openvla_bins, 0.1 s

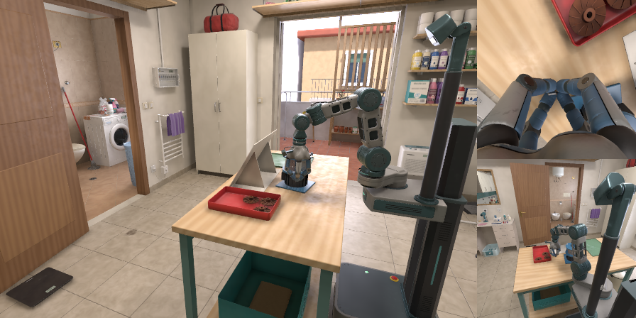R 276 85 1257, 0 96 29, 15 -28 95, 8, tips 0 -12 157, 12 0 155, 0 14 156, -14 0 157. Base. Camera 585, -1 -96 -29

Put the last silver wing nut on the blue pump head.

127 110 140 129 132 129 0 128 128 128 129 128 129 128 128 128 128 128 128 128 128 128
